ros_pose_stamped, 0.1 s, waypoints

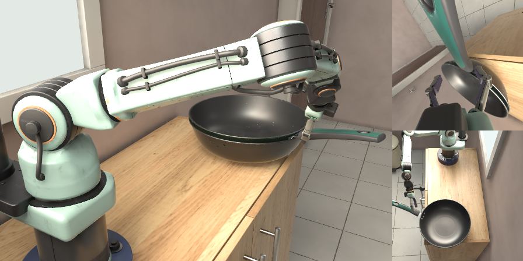R 510 -228 144, 71 18 -68, -70 11 -70, 70. Camera -309 -375 468, 80 44 -40, 48 -88 1
pose: {position: {x: 0.5098, y: -0.2280, z: 0.1435}, orientation: {x: -0.637, y: 0.659, z: -0.199, w: 0.346}}
gripper: {position: 0.0697}

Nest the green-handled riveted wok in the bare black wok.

pose: {position: {x: 0.4889, y: -0.2335, z: 0.2130}, orientation: {x: -0.638, y: 0.659, z: -0.198, w: 0.346}}
